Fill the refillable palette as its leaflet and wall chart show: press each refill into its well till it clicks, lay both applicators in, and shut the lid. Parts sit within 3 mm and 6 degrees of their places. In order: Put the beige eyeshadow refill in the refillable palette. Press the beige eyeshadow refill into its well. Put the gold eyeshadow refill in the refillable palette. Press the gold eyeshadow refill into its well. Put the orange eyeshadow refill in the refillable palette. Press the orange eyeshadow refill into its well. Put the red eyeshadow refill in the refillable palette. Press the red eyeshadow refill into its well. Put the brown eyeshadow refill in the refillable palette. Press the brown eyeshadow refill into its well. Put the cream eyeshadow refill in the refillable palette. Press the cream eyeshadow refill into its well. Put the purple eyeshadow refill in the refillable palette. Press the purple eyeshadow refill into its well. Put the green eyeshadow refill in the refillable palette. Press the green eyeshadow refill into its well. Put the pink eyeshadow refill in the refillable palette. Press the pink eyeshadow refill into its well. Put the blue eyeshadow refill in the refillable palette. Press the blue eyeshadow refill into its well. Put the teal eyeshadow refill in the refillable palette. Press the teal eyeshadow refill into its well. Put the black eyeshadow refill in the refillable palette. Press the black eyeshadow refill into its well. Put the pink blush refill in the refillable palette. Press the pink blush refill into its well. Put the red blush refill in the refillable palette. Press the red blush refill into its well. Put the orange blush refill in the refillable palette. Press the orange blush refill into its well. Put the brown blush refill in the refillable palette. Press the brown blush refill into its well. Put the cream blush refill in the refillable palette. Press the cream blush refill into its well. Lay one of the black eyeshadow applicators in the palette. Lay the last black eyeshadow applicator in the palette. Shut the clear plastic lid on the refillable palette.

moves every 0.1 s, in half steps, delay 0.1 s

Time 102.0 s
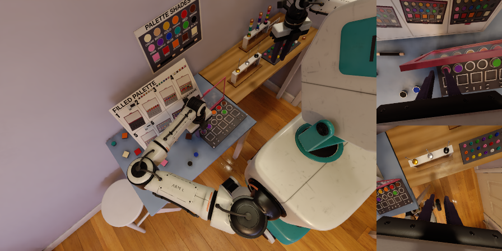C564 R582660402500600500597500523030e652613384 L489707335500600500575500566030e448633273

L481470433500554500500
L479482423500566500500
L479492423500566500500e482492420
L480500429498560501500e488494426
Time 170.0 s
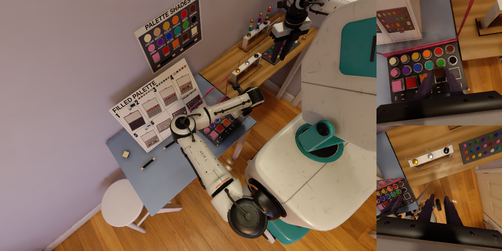C564 R582660402500600500597500523030e652613384 L530708361478594526576500565036e479635309

L498508501
L498504501
hold
hold
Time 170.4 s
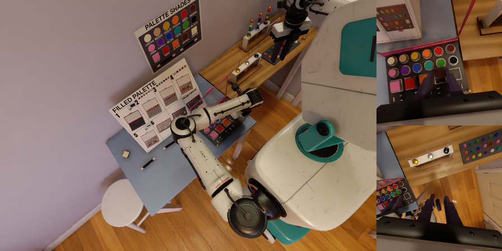C564 R582660402500600500597500523030e652613384 L529710362478594526576500565036e479635309

L500500500500500500491
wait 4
L500500500500500500494
hold
hold
L502492499
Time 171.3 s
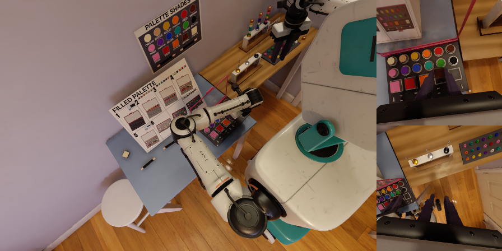C564 R582660402500600500597500523030e652613384 L529710362478594526576500565031e479635309

L503484498497500499500
L504482495491498494500
L505484494485496486500
L507490493478494479500e491502494
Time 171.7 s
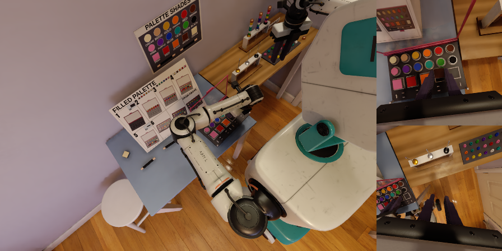C564 R582660402500600500597500523030e652613384 L530707361481596522576500566031e478634309

L507498493473494475500e495508496
L507502493474494476500
L505504494480494482500
L503502498489498491500
